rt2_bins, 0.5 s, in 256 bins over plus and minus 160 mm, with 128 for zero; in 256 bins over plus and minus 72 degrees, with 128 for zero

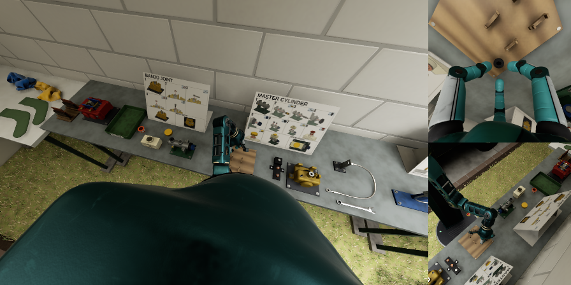R 476 97 64, 0 0 -100, -47 88 0, 35, tips 0 -26 153, 22 13 153, -22 13 153. Base. Camera 89 29 801, 44 21 -87, 43 -90 0

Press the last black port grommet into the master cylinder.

0 129 128 102 128 128 128 196 128 128 128 128 128 128 128 128 128 128 128 128
